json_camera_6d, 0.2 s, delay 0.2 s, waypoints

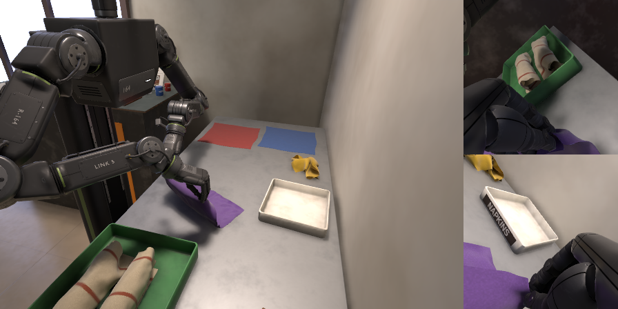R -84 116 741, 18 85 49, 98 -21 1, 0, tips 14 31 104, 19 39 104, 4 32 102, -10 38 103, -23 40 92. L -214 48 861, -5 93 36, 16 -35 92, 0, tips 12 -36 106, 18 -46 107, 5 -45 108, -11 -38 102, -23 -40 92. Base. Camera 1383, 3 -88 -48
{"right": {"position": [-0.084, 0.116, 0.741], "rotation": [-0.115, -0.477, 0.871, 0.977, -0.213, 0.013], "gripper": 0.000, "thumb": [0.014, 0.031, 0.104], "index": [0.019, 0.039, 0.104], "middle": [0.004, 0.032, 0.102], "ring": [-0.010, 0.038, 0.103], "little": [-0.023, 0.040, 0.092]}, "left": {"position": [-0.214, 0.048, 0.861], "rotation": [-0.986, -0.100, 0.132, 0.159, -0.349, 0.923], "gripper": 0.000, "thumb": [0.012, -0.036, 0.106], "index": [0.018, -0.046, 0.107], "middle": [0.005, -0.045, 0.108], "ring": [-0.011, -0.038, 0.102], "little": [-0.023, -0.040, 0.092]}, "base": [0.000, 0.000, 0.000]}

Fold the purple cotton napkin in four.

{"right": {"position": [-0.084, 0.118, 0.759], "rotation": [-0.007, -0.477, 0.879, 0.980, -0.177, -0.088], "gripper": 0.000, "thumb": [0.015, 0.053, 0.094], "index": [0.016, 0.026, 0.098], "middle": [0.005, 0.032, 0.101], "ring": [-0.010, 0.038, 0.103], "little": [-0.023, 0.040, 0.092]}, "left": {"position": [-0.220, 0.051, 0.872], "rotation": [-0.995, -0.068, 0.067, 0.091, -0.490, 0.867], "gripper": 0.000, "thumb": [0.016, -0.065, 0.092], "index": [0.016, -0.028, 0.099], "middle": [0.004, -0.032, 0.101], "ring": [-0.011, -0.038, 0.102], "little": [-0.023, -0.040, 0.092]}, "base": [0.001, 0.001, -0.001]}
